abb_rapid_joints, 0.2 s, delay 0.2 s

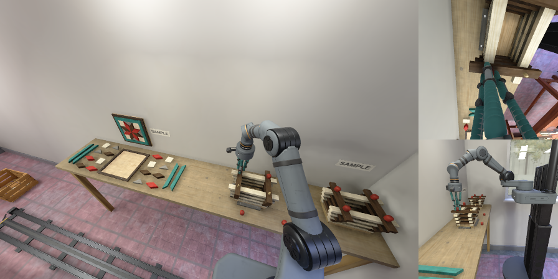R joints 16 -42 47 79 -17 63 47, 610 153 165, 0 0 -100, -61 -79 0, 24. Torso joints 872. Base. Camera 22 192 867, 74 21 -64, 27 -96 0
MoveAbsJ [15.7,-41.9,47.3,78.5,-17.4,63.4,46.9], vmax, fine, tool0;
g_MoveTo 23.9;
Set_torso [872.0];
Set_base [0.0,0.0,0.0];

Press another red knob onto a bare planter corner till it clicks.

MoveAbsJ [15.7,-42.0,46.9,78.7,-17.5,63.6,46.8], vmax, fine, tool0;
g_MoveTo 38.1;
Set_base [0.0,-0.1,0.0];
